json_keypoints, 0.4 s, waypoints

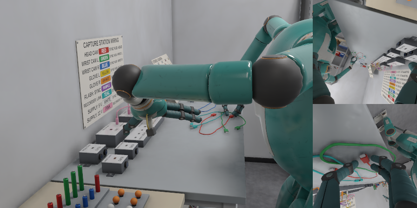R 245 -512 821, 16 57 -80, -84 51 20, 28, tips 0 -24 144, 12 22 147, -12 21 146. L 411 301 1000, -13 -73 -67, 97 6 -26, 126, tips 0 101 126, 12 -102 129, -12 -102 128. Base. Camera 209 1140 1275, 24 -94 -24, -97 -24 -3
{"right": {"points": [226.5, -580.5, 917.0, 265.5, -523.7, 815.9, 225.4, -499.5, 825.3], "thumb": [0.0, -23.6, 144.4], "index": [11.5, 21.6, 146.5], "middle": [-11.5, 21.0, 146.5]}, "left": {"points": [426.6, 389.1, 1080.2, 481.1, 305.2, 981.5, 340.1, 297.0, 1018.9], "thumb": [0.0, 101.5, 125.7], "index": [11.5, -102.1, 128.7], "middle": [-11.5, -102.4, 128.4]}, "base": [0.0, 0.0, 0.000]}

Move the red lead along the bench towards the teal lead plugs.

{"right": {"points": [232.1, -577.9, 945.3, 271.0, -520.8, 844.1, 229.5, -496.3, 854.0], "thumb": [0.0, -24.0, 145.4], "index": [11.5, 21.3, 146.6], "middle": [-11.5, 20.9, 145.8]}, "left": {"points": [427.0, 388.6, 1080.3, 481.4, 304.7, 981.6, 340.4, 296.5, 1019.0], "thumb": [0.0, 102.6, 125.3], "index": [11.5, -101.9, 128.6], "middle": [-11.5, -102.0, 128.4]}}
